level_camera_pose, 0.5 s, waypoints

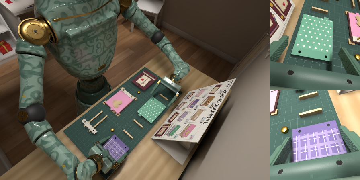R -23 747 208, 57 53 63, 74 0 -67, 103. L 211 713 474, -55 55 -63, -75 0 66, 110. Base. Camera 780, 7 80 59, 100 -9 0
R494687302557553563574500433103 L553678368445555437425500566110 B500500500

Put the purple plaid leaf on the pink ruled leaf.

R494682307556554563575499434096 L553678368446555436424501565110
